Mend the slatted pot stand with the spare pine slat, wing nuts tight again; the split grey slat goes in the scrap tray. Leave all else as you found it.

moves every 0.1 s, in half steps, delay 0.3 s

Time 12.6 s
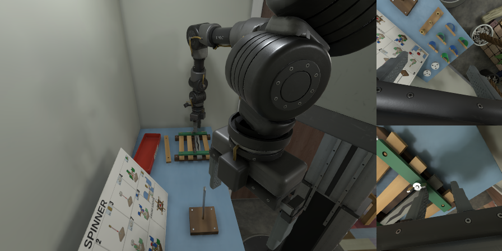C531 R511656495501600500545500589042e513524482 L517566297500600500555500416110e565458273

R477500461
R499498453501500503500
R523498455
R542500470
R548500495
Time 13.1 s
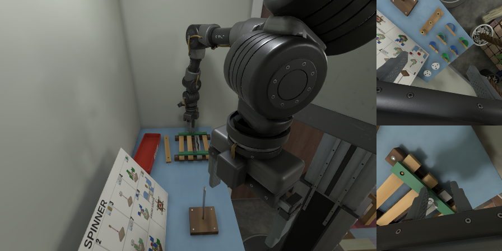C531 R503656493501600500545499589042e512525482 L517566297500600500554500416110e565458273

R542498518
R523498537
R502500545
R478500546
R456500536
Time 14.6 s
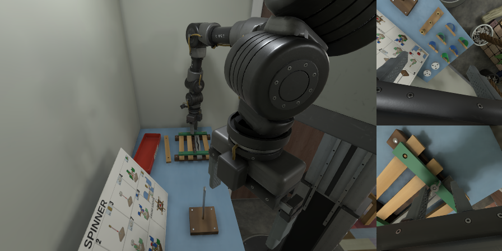C531 R508656487500600500545500589042e512523482 L517566297500600500555500416110e565458273

R481500544
R458498537
R450500511
R456500487
R473500466
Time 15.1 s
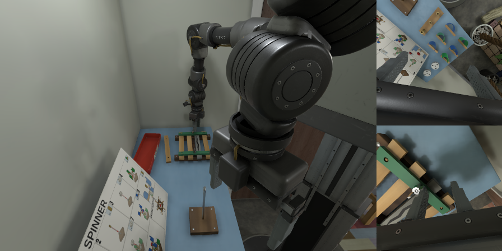C531 R510656496500600500545500589042e513524482 L517566297500600500555500416110e565458273

R494498454
R519498456
R541498472
R549500491
R544500515
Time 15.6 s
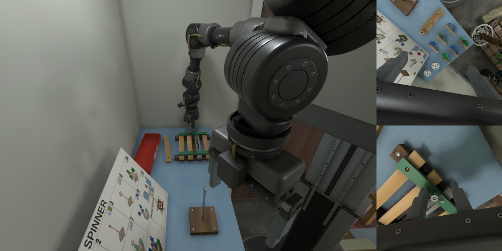C531 R504656489500600501545499589042e512523482 L517566297500600500554500416110e565458273

R526498536
R508498547
R483498545
R459500535
R450500511
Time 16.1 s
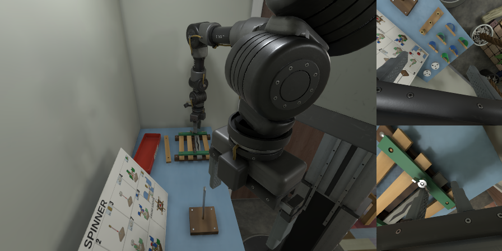C531 R512656492500600500545500589043e512523482 L517566297500600500555500416110e565458273

R453500489
R473500468
R492498455
R518498458
R540498469
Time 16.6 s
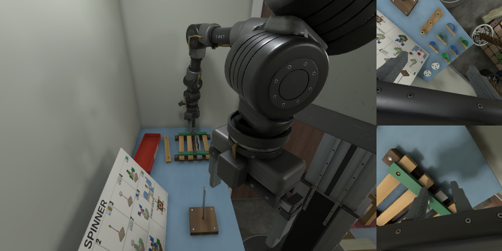C531 R503656495500600500545500589042e512524482 L517566297500600500554500416110e565458273

R547500491
R542498512
R525498515
R507500504
R489500488
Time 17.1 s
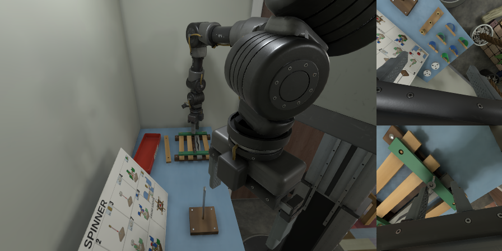C531 R510655488500600501545499589042e512523482 L517566297500600500555500416110e565458273

R476500477500500500496
R466502482
R465506492500500500488
R477506499
R491502501500500500470
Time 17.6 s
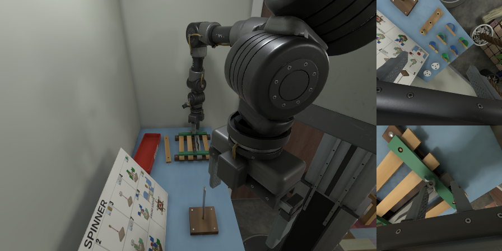C531 R508655487500600500545500589042e512523482 L517566297500600500555500416110e565458273

R500500500
hold
hold
hold
R501498498
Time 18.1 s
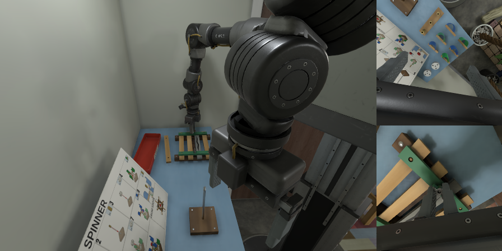C531 R504656487500600500545500589013e512524482 L517566297500600500554500416110e565458273

R501494498
hold
hold
hold
R501488498
R497478495498502499500
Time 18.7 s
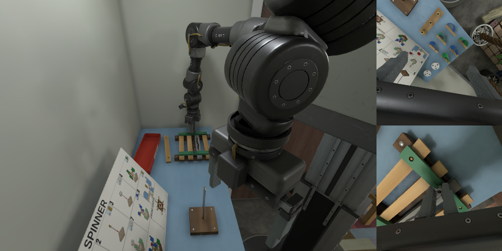C531 R504656487500600500545500589013e512523482 L517566297500600500554500416110e565458273

R488472473498512499500
R475472447500522500500
R462482420502534501500
R452494404500542500500
R448500396500544500500
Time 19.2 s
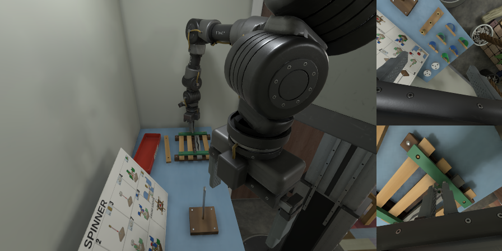C531 R501651481500600500552500585013e512519482 L517566297500600500555500416110e565458273

R446500396501544498500
R448502396501544498500
R449500394500546500500
R449500394500546500500e465554465
R449500394500546500500e461556458
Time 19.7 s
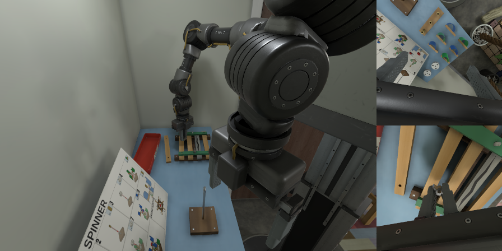C531 R489650457500600500579500561013e509524480 L517566297500600500555500416110e565458273

R445500393500546500500e460558451
R450504397500544500500e458560442
R455520409502540501500
R463542422500534500500
R479568455499520502500
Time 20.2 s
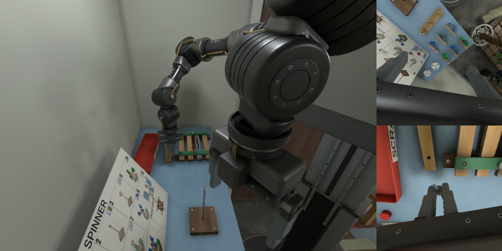C531 R475650429500600500597500523013e501539470 L517566297500600500554500416110e565458273

R494580485
R501566503
R503542503500498500517
R502520501
hold
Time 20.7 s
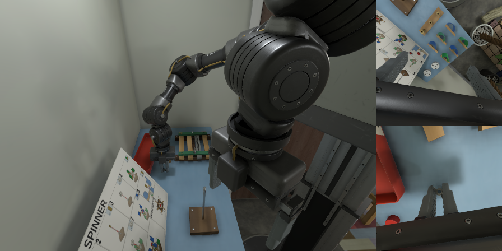C531 R469665415500600500600500503013e494555456 L517567297500600500555500416110e565458273

hold
hold
hold
R502474501
R502446501
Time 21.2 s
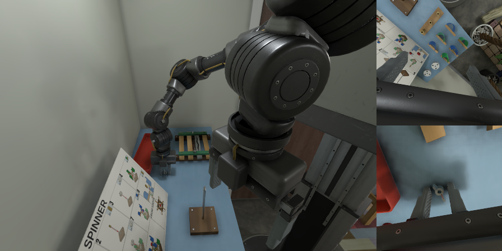C531 R469669415500600500600500503030e495559454 L517566297500600500555500416110e565458273

R501416503
R510400508500498500500
R544426532500490500500
R580466556500482500500
R599494571500478500500
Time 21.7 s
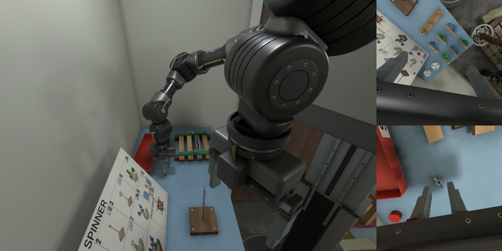C531 R469656416500600500600500504030e494553458 L517566297500600500555500416110e565458273

R602502572500476500500
R600504572499476497500
R592502565499478497500
R572500549500484500500
R548500533500488500500
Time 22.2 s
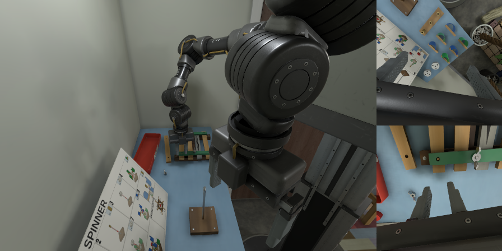C531 R492649432499600500598500522030e503538473 L517566297500600500554500416110e565458273

R523500518
R508500507
hold
hold
hold
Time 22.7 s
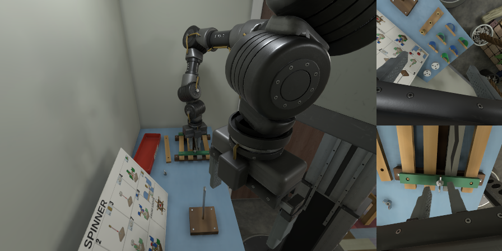C531 R506649442500600500594500533030e508529479 L517566297500600500555500416110e565458273

R501516498
R503534499
R503538499
R500530500
R499516502
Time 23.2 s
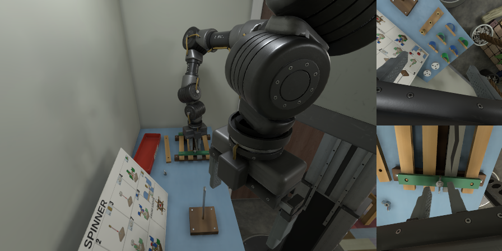C531 R506652441500600500595500533030e508530479 L517566297500600500555500416110e565458273

hold
hold
R501498498500500500470
hold
R500500500
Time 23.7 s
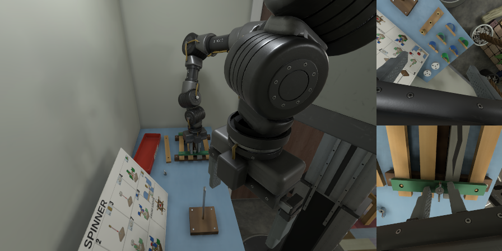C531 R506657442500600500595500533030e508535478 L517566297500600500554500416110e565458273

hold
hold
hold
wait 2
R497500501500484500500
R497500501500464500500
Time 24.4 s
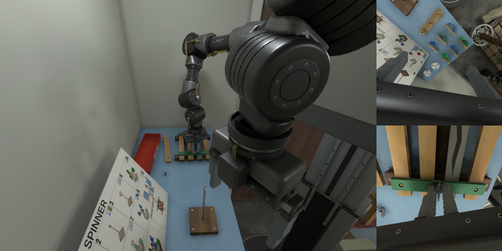C531 R506657442500600500595500533013e508535478 L517566297500600500554500416110e565458273

R497500501500440500500
R498500499499422502500
R498500499499420502500
R498500499500428500529
R498500499500456500500
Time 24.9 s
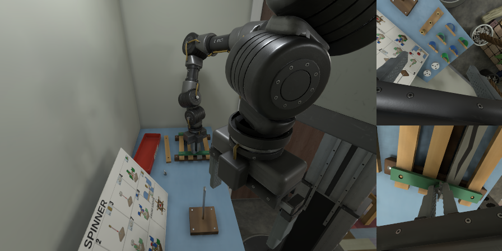C531 R506657442501600500579499561013e508535478 L517566297500600500554500416110e565458273

hold
hold
hold
hold
R504500501
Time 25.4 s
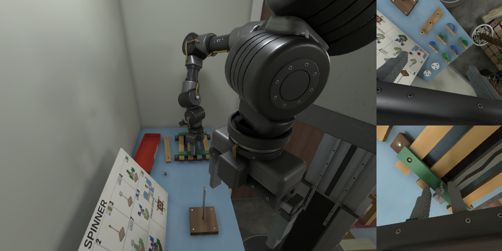C531 R506657442500600500547500588039e508535478 L517566297500600500554500416110e565458273

R516496503
R532494506
R540494513
R539498523
R520498536
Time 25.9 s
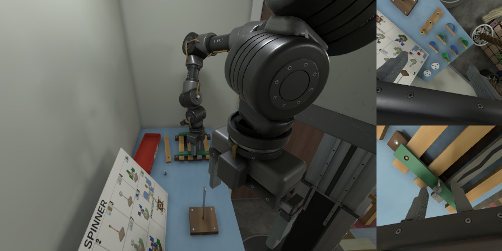C531 R508657442500600500548500588042e508535478 L517566297500600500555500416110e565458273

R502500545
R476500540
R458500532
R451500509
R455500483
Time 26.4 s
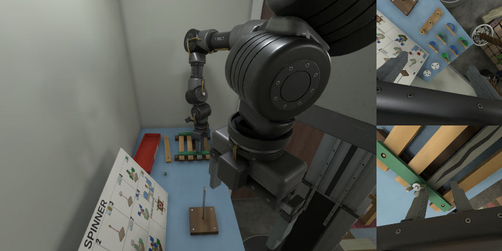C531 R513656450501600500547500588042e510531480 L517566297500600500555500416110e565458273

R477498463
R497498453
R523498457
R541500467
R549500491
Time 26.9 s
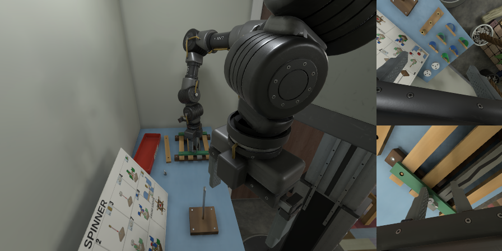C531 R504656447500600500548500588042e509532479 L517566297500600500554500416110e565458273

R543498516
R526498536
R504500546
R479500544
R459498535502500501500
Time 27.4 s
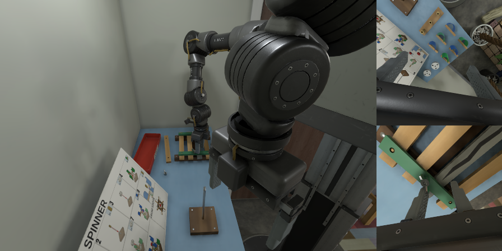C531 R513656445500600500548500588043e509533479 L517566297500600500555500416110e565458273

R452498511
R456500485
R474500464
R496500454
R521500456
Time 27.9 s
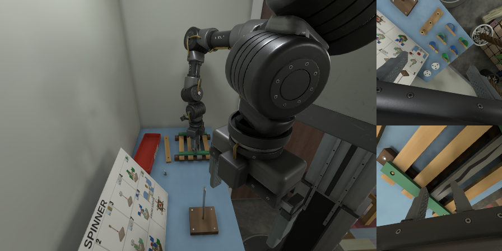C531 R505656451501600500547500588042e509530480 L517566297500600500554500416110e565458273

R541500467
R550498489
R545498517
R526498536
R504500546
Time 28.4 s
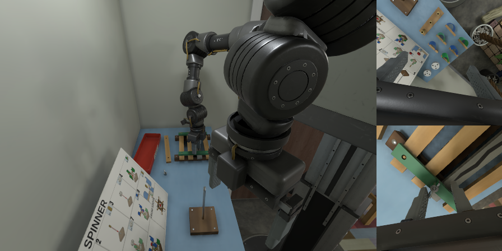C531 R509656442500600500547500588042e509534478 L517567297500600500555500416110e565458273

R480500546
R460500537
R452500511
R456500485
R473498466
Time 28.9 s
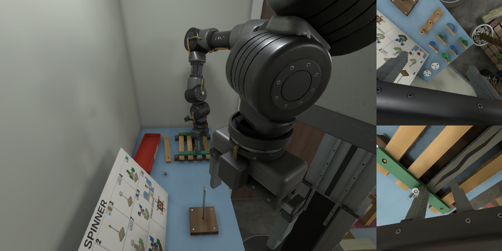C531 R510656452500600500547500588042e510529480 L517566297500600500555500416110e565458273

R494498454
R519498456
R539498467
R548500489
R546500513
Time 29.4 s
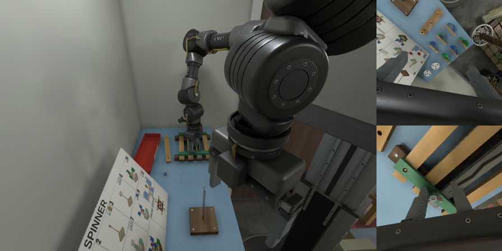C531 R505656446500600500547500588042e509532479 L517566297500600500554500416110e565458273

R528498535
R508498545
R483500545
R461500533
R451500513
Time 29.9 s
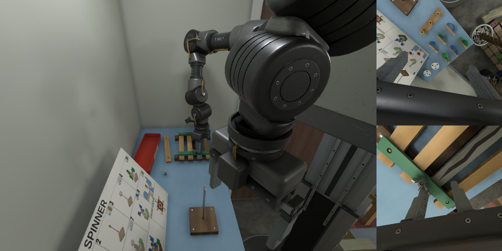C531 R513656447500600500547500588043e510532480 L517566297500600500555500416110e565458273

R453500490
R471500467
R492498455
R517498455
R539498467
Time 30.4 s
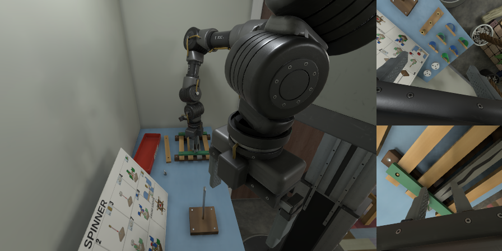C531 R504656449501600500547499588042e509531479 L517566297500600500554500416110e565458273

R548500489
R543500510
R527498513
R507500504
R487500489
